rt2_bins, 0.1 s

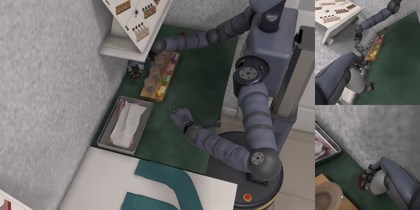R 647 -11 66, 11 4 -99, 95 29 12, 7, tips 15 35 124, 24 55 125, 6 58 125, -10 41 56, -22 41 51. L 299 269 157, 21 -27 -94, -57 74 -35, 40, tips 15 -19 124, 21 -74 125, 4 -74 126, -13 -75 122, -28 -77 110. Base. Camera 67 1087 1372, 24 -57 -79, -94 -33 -5

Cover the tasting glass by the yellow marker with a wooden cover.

0 128 128 135 129 125 128 255 128 128 128 128 128 128 128 128 128 128 128 128 128 128 128 128 128 128 128 128 128 149 128 128 128 128 128 128 128 128 128 128 128 128 128 128 128 128 128 128
